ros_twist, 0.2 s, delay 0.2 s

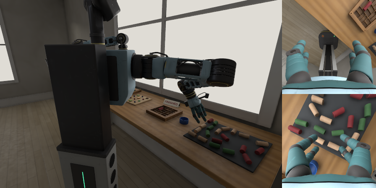R 265 -514 897, -10 -48 -87, -98 20 0, 55, tips 19 -36 131, 19 35 131, -19 36 131, -19 -36 131. L 369 -9 1122, 0 0 -100, 0 -100 0, 112, tips 19 66 131, 19 -66 131, -19 -66 131, -19 66 131. Base. Camera -580 -334 1283, 93 20 -29, 21 -98 0

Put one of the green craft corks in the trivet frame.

right_twist: {linear: {x: -0.043, y: -0.044, z: -0.064}, angular: {x: -0.01, y: 0.00, z: 0.08}}
right_gripper: {position: 0.055}
right_thumb: {thumb_x: 0.000, thumb_y: 0.000, thumb_z: 0.000}
right_index: {index_x: 0.000, index_y: 0.000, index_z: 0.000}
right_middle: {middle_x: 0.000, middle_y: 0.000, middle_z: 0.000}
right_ring: {ring_x: 0.000, ring_y: 0.000, ring_z: 0.000}
left_twist: {linear: {x: 0.000, y: 0.000, z: 0.000}, angular: {x: 0.00, y: 0.00, z: 0.00}}
left_gripper: {position: 0.112}
left_thumb: {thumb_x: 0.000, thumb_y: 0.000, thumb_z: 0.000}
left_index: {index_x: 0.000, index_y: 0.000, index_z: 0.000}
left_middle: {middle_x: 0.000, middle_y: 0.000, middle_z: 0.000}
left_ring: {ring_x: 0.000, ring_y: 0.000, ring_z: 0.000}
cmd_vel: {linear: {x: 0.000, y: 0.000}, angular: {z: 0.00}}
